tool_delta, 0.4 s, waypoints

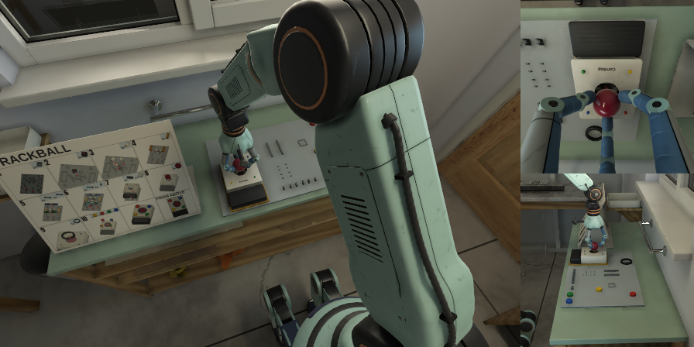R -67 608 432, 1 100 0, -97 1 23, 39, tips 0 -28 146, 23 13 147, -24 14 146. Base. Head -17 57. Camera 698, 0 84 54, 100 0 0

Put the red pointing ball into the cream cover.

R500500502500500500485t500505498i494496498m504498499 B500500500
